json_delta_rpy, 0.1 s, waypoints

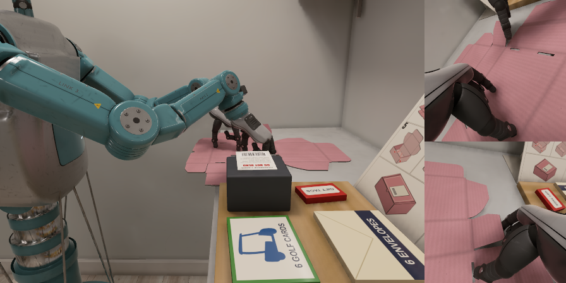R 648 -66 858, 10 40 -91, 62 -74 -25, 46, tips 15 5 125, 15 88 126, 6 43 75. L 596 109 838, -2 1 -100, -83 56 2, 46, tips 15 -6 125, 15 -90 126, 6 -43 74. Base. Camera 417 -763 1118, 14 95 -28, 99 -16 -4

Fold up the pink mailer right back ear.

{"right": {"position": {"x": 3.6, "y": 8.2, "z": 15.8}, "rotation": {"roll": -1.4, "pitch": 0.1, "yaw": 5.5}, "grip": 0.46, "thumb": {"thumb_x": -0.1, "thumb_y": 0.6, "thumb_z": -0.1}, "index": {"index_x": 0.0, "index_y": -1.0, "index_z": 0.0}, "middle": {"middle_x": 0.0, "middle_y": 0.1, "middle_z": -0.5}}, "left": {"position": {"x": -0.5, "y": 1.3, "z": -6.6}, "rotation": {"roll": 0.3, "pitch": 0.1, "yaw": 0.1}, "grip": 0.39, "thumb": {"thumb_x": 0.0, "thumb_y": -7.0, "thumb_z": 0.0}, "index": {"index_x": 0.0, "index_y": 9.0, "index_z": 0.0}, "middle": {"middle_x": 0.0, "middle_y": 0.0, "middle_z": -3.0}}, "base": {"forward": 0.0, "left": -0.1, "turn_left": 0.0}}
